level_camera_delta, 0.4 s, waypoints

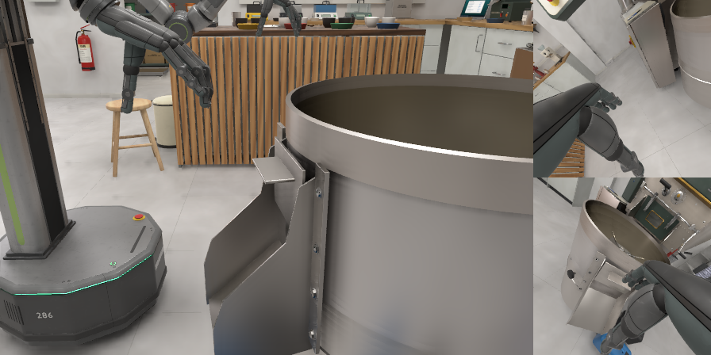R -175 149 722, 9 100 1, 99 -9 6, 114, tips 18 -13 147, 25 124 148, 5 125 149, -15 125 145, -33 123 122. L 40 80 1586, 0 100 0, -100 0 -2, 114, tips 18 13 147, 25 -124 148, 5 -124 149, -15 -125 145, -33 -123 122. Camera 1025, 0 38 93, 100 0 0

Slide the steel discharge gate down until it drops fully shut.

R583566487500496489500 L500500500500500500500
